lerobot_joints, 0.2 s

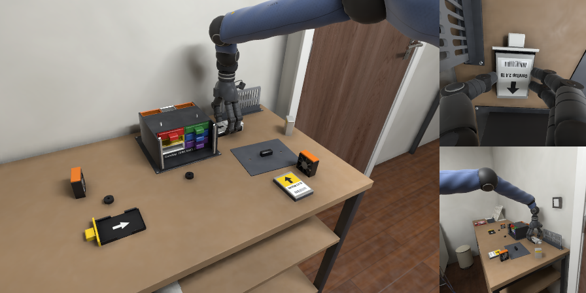R joints 95 16 -128 48 -66 29 -55, 1009 -262 823, -4 1 -100, -100 -2 4, 63, tips 0 -41 175, 15 44 177, -15 44 177. Torso joints 692. Base. Camera 187 274 1388, 70 -44 -56, -51 -86 4
{"j1.pos": 94.8, "j2.pos": 16.2, "j3.pos": -127.6, "j4.pos": 48.1, "j5.pos": -65.9, "j6.pos": 28.7, "j7.pos": -55.2, "grip.pos": 41, "thumb_x.pos": 0.0, "thumb_y.pos": -41.2, "thumb_z.pos": 175.2, "index_x.pos": 15.2, "index_y.pos": 44.2, "index_z.pos": 177.4, "middle_x.pos": -15.2, "middle_y.pos": 44.4, "middle_z.pos": 177.3, "t1.pos": 691.9, "forward.pos": 0.0, "left.pos": 0.0, "turn_left.pos": 0.0}

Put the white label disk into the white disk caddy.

{"j1.pos": 94.7, "j2.pos": 16.9, "j3.pos": -127.2, "j4.pos": 49.5, "j5.pos": -65.3, "j6.pos": 27.4, "j7.pos": -54.5, "grip.pos": 32, "thumb_x.pos": 0.0, "thumb_y.pos": -5.5, "thumb_z.pos": 163.6, "index_x.pos": 15.2, "index_y.pos": 12.0, "index_z.pos": 170.3, "middle_x.pos": -15.2, "middle_y.pos": 12.2, "middle_z.pos": 170.1, "t1.pos": 690.5, "forward.pos": 0.1, "left.pos": 0.1, "turn_left.pos": 0.0}
